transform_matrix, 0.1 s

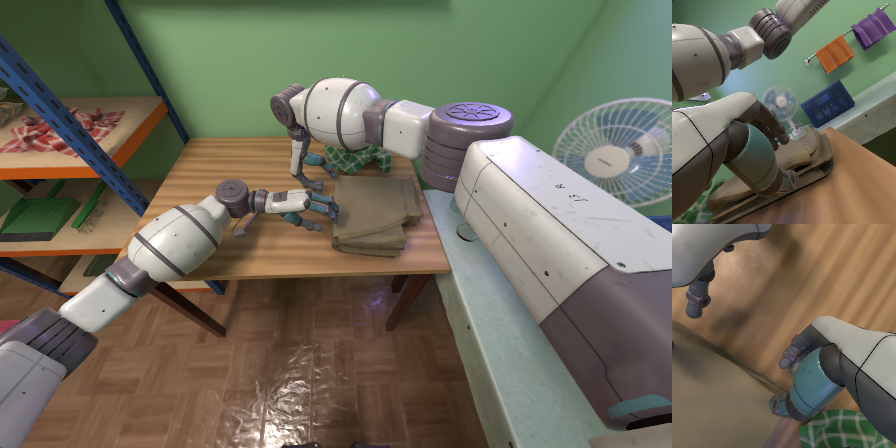R 824 39 847, 0 -72 -69, 0 69 -72, 45, tips 21 25 153, 30 90 155, 6 91 155. L 646 34 846, 0 -71 -70, 0 70 -71, 45, tips 21 -25 153, 30 -91 155, 6 -91 154. Base. Head 0 52. Camera 212 1 1384, 62 0 -78, 0 -100 0
right matrix: -1.000 0.001 0.001 0.824 0.000 0.694 -0.720 0.039 -0.001 -0.720 -0.694 0.847; gripper: 0.045; thumb: 0.021 0.025 0.153; index: 0.030 0.090 0.155; middle: 0.006 0.091 0.155
left matrix: -1.000 0.000 0.003 0.646 -0.002 0.701 -0.714 0.034 -0.002 -0.714 -0.701 0.846; gripper: 0.045; thumb: 0.021 -0.025 0.153; index: 0.030 -0.091 0.155; middle: 0.006 -0.091 0.154
base: 0.000 0.000 0.000
head: 0.001 0.902

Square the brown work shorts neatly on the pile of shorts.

right matrix: -1.000 0.000 0.003 0.825 -0.002 0.697 -0.717 0.038 -0.002 -0.717 -0.697 0.846; gripper: 0.046
left matrix: -1.000 0.000 0.001 0.646 0.000 0.701 -0.713 0.033 0.000 -0.713 -0.701 0.845
